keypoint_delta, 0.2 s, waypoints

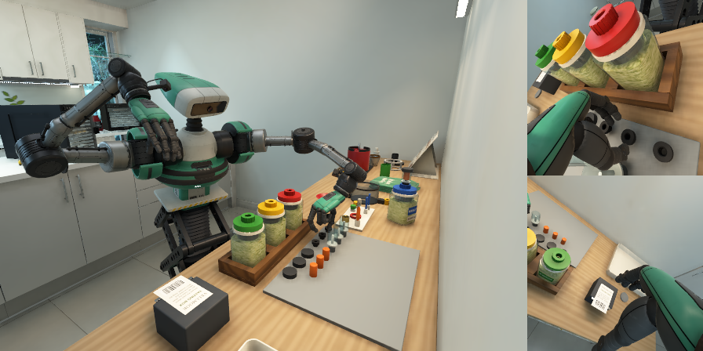R -259 125 672, -1 100 -1, 80 0 -60, 96, tips 15 -12 123, 21 106 124, 4 106 125, -13 107 122, -28 104 102. L 202 433 861, 0 100 -1, 98 0 22, 37, tips 15 -21 124, 24 -74 125, 6 -73 125, -10 -40 67, -22 -39 60. Base. Camera 491, 0 27 96, 100 1 0

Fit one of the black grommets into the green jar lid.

R501500500 L502510503506499501497500499t500500500i500500500m500500499r500499499l500500500 B500500500
